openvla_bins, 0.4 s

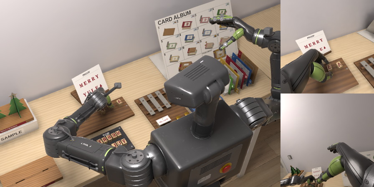R 288 -223 1681, -92 32 22, -25 -93 28, 96, tips 15 -12 123, 21 106 124, 4 106 125, -13 107 122, -28 104 102. L -136 40 1987, 37 44 82, 49 65 -58, 16, tips 15 -25 124, 15 -69 125, 7 -43 74, -10 -40 66, -21 -39 60. Base. Camera 2373, 2 -66 -75

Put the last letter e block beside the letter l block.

128 128 128 128 128 128 255 128 128 128 128 128 128 128 128 128 128 128 128 128 128 128 125 128 137 130 128 128 43 128 128 128 128 128 128 128 128 128 128 128 128 128 128 128 128 128 128
